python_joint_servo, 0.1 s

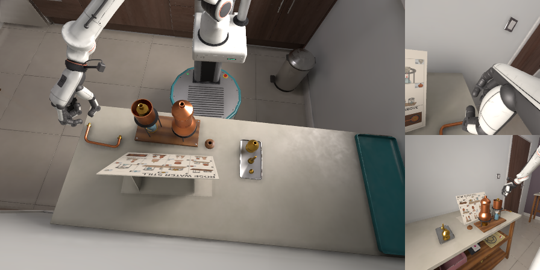R joints 50 33 85 -120 -29 141, 645 -502 232, 30 11 -95, 75 -64 17, 13, tips 24 42 155, 25 90 157, 9 62 105, -14 57 94, -31 55 85. Torso joints 517. Base. Camera 961 -65 940, -36 3 -93, -4 100 5
arm.servo_j([0.865, 0.578, 1.486, -2.088, -0.511, 2.456])
arm.gripper.move(0.013)
arm.move_thumb(0.024, 0.042, 0.155)
arm.move_index(0.025, 0.090, 0.157)
arm.move_middle(0.009, 0.062, 0.105)
arm.move_ring(-0.014, 0.057, 0.094)
arm.move_little(-0.031, 0.055, 0.085)
torso.move(0.517)
base.move(0.000, 0.000, 0.000)

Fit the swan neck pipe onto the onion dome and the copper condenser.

arm.servo_j([0.885, 0.696, 1.301, -2.162, -0.668, 2.474])
arm.gripper.move(0.010)
arm.move_thumb(0.024, 0.044, 0.155)
arm.move_index(0.025, 0.089, 0.157)
arm.move_middle(0.009, 0.062, 0.106)
arm.move_ring(-0.015, 0.057, 0.094)
arm.move_little(-0.030, 0.056, 0.084)
